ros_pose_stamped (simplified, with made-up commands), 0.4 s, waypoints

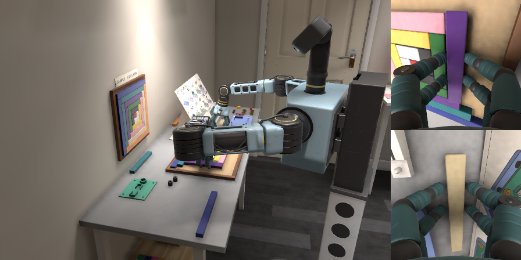R 607 -366 18, 14 4 -99, 95 29 15, 28, tips 19 -22 131, 19 22 131, -19 22 131, -19 -22 131. L 449 45 31, 10 -34 -93, -28 89 -36, 20, tips 18 18 131, 19 -18 131, -19 -19 131, -19 17 131. Base. Camera -154 1069 675, 50 -78 -38, -85 -53 -1
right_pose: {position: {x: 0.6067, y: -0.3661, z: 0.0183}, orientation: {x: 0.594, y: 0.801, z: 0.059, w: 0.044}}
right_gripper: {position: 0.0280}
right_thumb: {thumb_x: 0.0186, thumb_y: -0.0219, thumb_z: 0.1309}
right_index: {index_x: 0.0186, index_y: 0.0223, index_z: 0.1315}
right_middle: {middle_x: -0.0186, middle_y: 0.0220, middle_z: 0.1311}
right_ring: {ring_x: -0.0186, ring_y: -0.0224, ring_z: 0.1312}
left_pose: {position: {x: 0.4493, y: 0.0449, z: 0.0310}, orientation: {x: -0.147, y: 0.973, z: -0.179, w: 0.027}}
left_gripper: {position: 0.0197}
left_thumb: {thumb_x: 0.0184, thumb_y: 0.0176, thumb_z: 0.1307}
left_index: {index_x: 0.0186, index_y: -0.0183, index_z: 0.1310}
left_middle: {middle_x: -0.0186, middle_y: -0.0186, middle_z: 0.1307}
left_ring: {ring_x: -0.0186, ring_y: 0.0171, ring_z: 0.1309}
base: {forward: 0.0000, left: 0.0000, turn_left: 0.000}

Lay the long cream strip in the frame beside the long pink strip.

right_pose: {position: {x: 0.6069, y: -0.3662, z: 0.0180}, orientation: {x: 0.594, y: 0.801, z: 0.059, w: 0.044}}
right_gripper: {position: 0.0179}
right_thumb: {thumb_x: 0.0186, thumb_y: -0.0169, thumb_z: 0.1309}
right_index: {index_x: 0.0186, index_y: 0.0163, index_z: 0.1314}
right_middle: {middle_x: -0.0186, middle_y: 0.0170, middle_z: 0.1311}
right_ring: {ring_x: -0.0186, ring_y: -0.0173, ring_z: 0.1312}
left_pose: {position: {x: 0.4499, y: 0.0451, z: 0.0310}, orientation: {x: -0.146, y: 0.973, z: -0.179, w: 0.027}}
left_gripper: {position: 0.0049}
left_thumb: {thumb_x: 0.0184, thumb_y: 0.0158, thumb_z: 0.1303}
left_index: {index_x: 0.0186, index_y: -0.0151, index_z: 0.1307}
left_middle: {middle_x: -0.0186, middle_y: -0.0159, middle_z: 0.1302}
left_ring: {ring_x: -0.0186, ring_y: 0.0143, ring_z: 0.1300}
base: {forward: 0.0002, left: 0.0002, turn_left: 0.000}
